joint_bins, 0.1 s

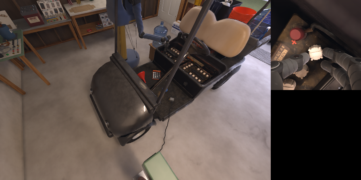R joints 11 -1 64 98 -44 -106 -56, 462 -670 534, 0 0 -100, 82 58 0, 26, tips 0 -26 177, 15 24 179, -15 22 178. Torso joints 671. Base. Camera -934 -1977 1822, 29 51 -81, 87 -50 0

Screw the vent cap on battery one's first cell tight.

128 128 128 128 128 128 128 25 128 135 126 128 124 127 128 126 126 128 128 128 128
